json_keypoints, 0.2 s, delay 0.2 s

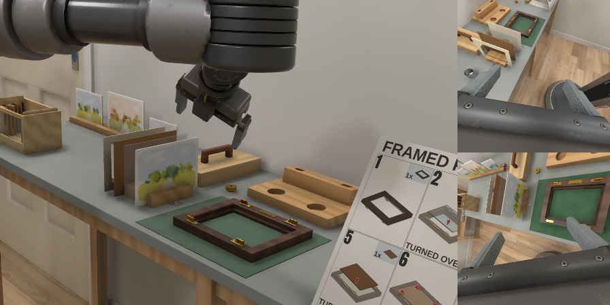R 436 -420 245, 59 38 -71, 6 -90 -43, 110. L 506 124 303, -7 -81 -58, -98 15 -9, 110. Camera -574 -896 525, 88 38 -29, 41 -91 4
{"right": {"points": [365.5, -465.4, 330.2, 432.6, -361.1, 273.1, 440.1, -478.0, 216.6]}, "left": {"points": [514.4, 220.9, 373.1, 441.7, 134.0, 297.1, 569.6, 113.9, 308.9]}}

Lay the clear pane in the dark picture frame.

{"right": {"points": [434.8, -400.6, 296.1, 493.5, -297.1, 229.2, 480.4, -411.1, 167.9]}, "left": {"points": [514.6, 221.4, 372.9, 441.8, 134.5, 297.0, 569.7, 114.3, 308.8]}}
